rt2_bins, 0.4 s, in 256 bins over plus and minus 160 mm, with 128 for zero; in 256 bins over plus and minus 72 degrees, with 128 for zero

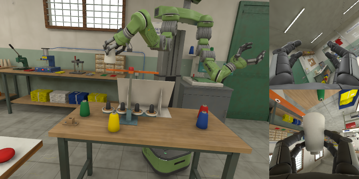R 262 -737 453, -73 -36 -59, 45 -89 -1, 50, tips 18 -32 146, 18 34 146, -18 30 146, -18 -29 146. L 602 56 508, 38 63 67, 85 6 -53, 71, tips 18 43 147, 18 -43 147, -18 -43 147, -18 43 147. Base. Camera 1097 -974 452, -87 42 -25, 42 90 6

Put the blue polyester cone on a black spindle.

0 201 159 106 127 128 134 184 128 128 128 128 128 128 128 128 128 128 128 128 117 75 94 187 128 107 112 128 128 128 128 128 128 128 128 128 128 128 128 128 128 128
